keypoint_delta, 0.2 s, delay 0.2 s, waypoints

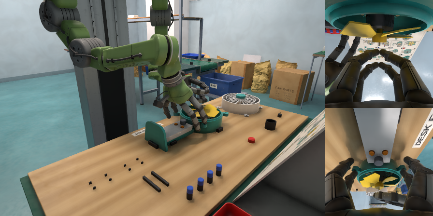R 74 288 635, 29 92 27, -67 0 74, 114, tips 18 -65 147, 18 65 146, -18 63 147, -18 -64 147. L 141 226 686, 65 20 -73, 74 0 67, 0, tips 18 8 147, 18 -6 147, -18 -7 148, -18 7 148. Base. Camera 351, -1 37 93, 100 2 0

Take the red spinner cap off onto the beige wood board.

R501501500496500501503501494t500500500i500499501m500504498r500497499 L501500499504502503498501497t500465476i500546462m500547459r500453459 B500500500
